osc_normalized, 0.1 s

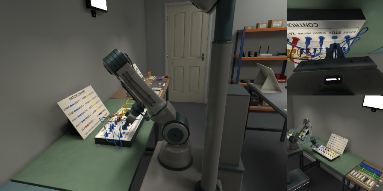R 408 -224 96, 58 8 -81, -14 99 0, 11. Base. Camera -12 678 639, 28 -90 -32, -96 -28 -5

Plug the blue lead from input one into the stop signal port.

[0.005, -0.003, -0.012, 0.000, 0.000, 0.000, 1.00, 0.000, 0.000, 0.000]
